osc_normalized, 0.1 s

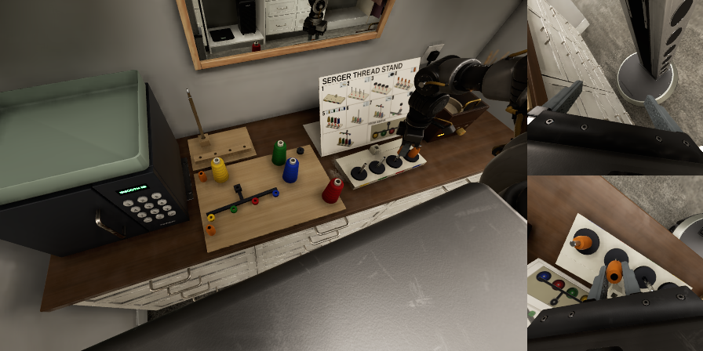R 400 -688 999, -12 -12 -98, -69 72 0, 24. L 123 201 910, -9 -66 -75, -57 65 -51, 110. Base. Head -22 57. Camera 115 -26 1620, 50 -20 -84, -37 -93 0

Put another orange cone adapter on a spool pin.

[-0.005, 0.002, -0.067, 0.000, 0.000, 0.000, 0.99, 0.000, 0.000, 0.000, 0.000, 0.000, 0.000, -1.00, 0.000, 0.000, 0.000, 0.000, 0.000]
